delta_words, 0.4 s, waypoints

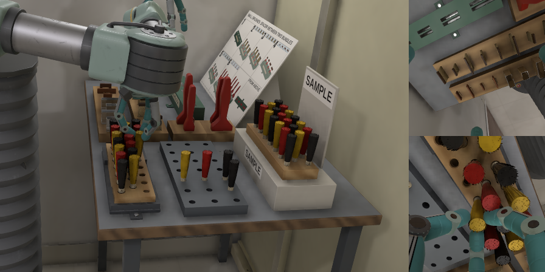R -95 455 1033, 0 100 0, -69 0 73, 18, tips 0 -17 145, 15 9 145, -15 8 145. L -82 309 1417, 0 100 0, 32 0 -95, 142, tips 0 82 147, 71 -41 147, -71 -41 147. Base. Camera 557, 4 40 92, 100 -10 0

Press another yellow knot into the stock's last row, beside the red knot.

R right 34 up 39 near 6 tipaway 0 open 1t500499500i501501501m499500500 L left 1 up 1 B500500500
